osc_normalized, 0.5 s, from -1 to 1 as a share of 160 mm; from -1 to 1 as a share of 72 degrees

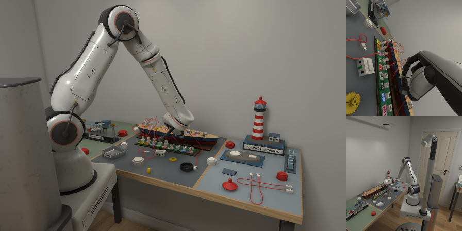R 574 -300 89, 59 -22 -77, 72 58 39, 0, tips 23 53 154, 31 79 157, 9 64 88, -14 61 79, -32 60 72. Base. Camera -574 -410 534, 95 11 -29, 11 -99 -2

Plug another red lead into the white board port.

[-0.073, -0.150, 0.014, 0.360, 0.038, -0.371, 1.00, 0.007, 0.039, -0.025, 0.005, -0.032, -0.025, 0.000, 0.000, 0.000, 0.000, 0.000, 0.000, 0.000, 0.000, 0.000, 0.000, 0.000, 0.000]
